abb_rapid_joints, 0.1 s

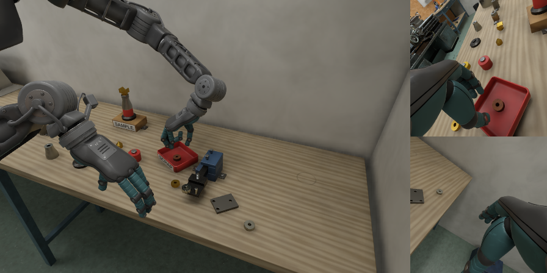R joints 9 5 -39 115 -13 -90 37, 459 -22 200, 0 0 -100, 100 0 0, 96, tips 15 -12 123, 21 106 124, 4 106 125, -13 107 122. L joints 37 53 -63 83 93 -91 -125, 389 322 81, 1 0 -100, 85 53 1, 36, tips 15 -21 124, 24 -72 125, 6 -73 125, -10 -41 63. Torso joints 579. Base. Camera 763 -308 597, -34 76 -56, 92 40 -1
T_ROB_R: MoveAbsJ [9.2,5.0,-39.1,114.5,-13.5,-89.5,37.4], vmax, fine, tool0;
T_ROB_R: g_MoveTo 96.0;
T_ROB_R: Set_thumb [14.9,-12.0,123.1];
T_ROB_R: Set_index [21.1,105.7,124.2];
T_ROB_R: Set_middle [3.9,106.3,125.3];
T_ROB_R: Set_ring [-12.6,106.7,121.6];
T_ROB_L: MoveAbsJ [37.4,53.0,-62.5,83.4,93.0,-90.8,-125.5], vmax, fine, tool0;
T_ROB_L: g_MoveTo 36.3;
T_ROB_L: Set_thumb [15.3,-21.1,124.2];
T_ROB_L: Set_index [23.6,-72.0,125.1];
T_ROB_L: Set_middle [6.4,-72.9,125.2];
T_ROB_L: Set_ring [-9.8,-41.2,62.5];
Set_torso [579.3];
Set_base [0.0,0.0,0.0];

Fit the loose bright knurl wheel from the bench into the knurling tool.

T_ROB_L: MoveAbsJ [38.3,51.2,-58.1,81.4,97.1,-86.5,-111.7], vmax, fine, tool0;
T_ROB_L: g_MoveTo 36.9;
T_ROB_L: Set_thumb [15.0,-21.4,124.2];
T_ROB_L: Set_index [23.6,-72.5,125.1];
T_ROB_L: Set_middle [6.5,-73.1,125.1];
T_ROB_L: Set_ring [-9.8,-40.7,65.5];
Set_base [0.2,0.0,0.0];
